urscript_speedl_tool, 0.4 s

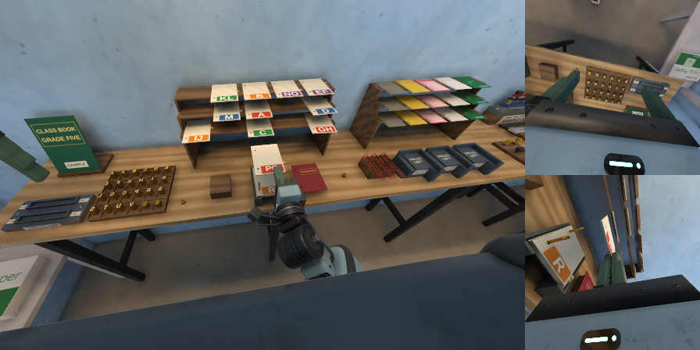R 41 365 328, -17 1 99, 0 -100 1, 1. L -407 201 170, 0 100 0, -99 0 -14, 110. Base. Head -8 49. Camera 1373, 0 76 65, 100 0 0

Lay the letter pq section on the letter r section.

speedl(in_tool([0.002, -0.104, -0.008, 0.00, 0.00, 0.00]), a=5) # right
rq_move(255) # right
speedl(in_tool([0.000, 0.000, 0.000, 0.00, 0.00, 0.00]), a=5) # left
rq_move(0) # left
set_base([0.000, 0.000, 0.000])
set_head([0.00, 0.00])
